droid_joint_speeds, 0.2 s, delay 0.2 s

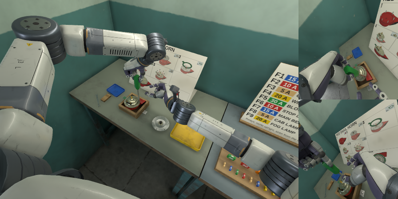R joints 56 8 -84 80 -6 -22 145, 575 231 165, 0 95 -31, 100 0 0, 23, tips 15 21 124, 15 73 125, 6 44 74, -10 40 66, -22 39 59. L joints 100 41 -108 95 69 -104 133, 575 301 212, 0 0 -100, -15 -99 0, 12, tips 15 -27 124, 16 -63 125, 7 -45 63, -10 -43 56, -22 -42 51. Torso joints 775. Base. Head 24 48. Camera 122 32 645, 61 27 -74, 41 -91 0

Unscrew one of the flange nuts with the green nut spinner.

[0.00, 0.00, 0.00, 0.00, 0.00, 0.00, 0.00, 0.76, 0.000, 0.000, 0.000, 0.000, 0.000, 0.000, 0.000, 0.000, 0.000, 0.000, 0.000, 0.000, 0.000, 0.000, 0.000, 0.00, -0.01, 0.00, 0.00, 0.00, -0.01, 0.01, 1.00, 0.000, 0.000, 0.000, 0.000, 0.000, 0.000, 0.000, 0.000, 0.000, 0.000, 0.000, 0.000, 0.000, 0.000, 0.000, 0.000, 0.000, 0.000, 0.00, 0.00, 0.00]
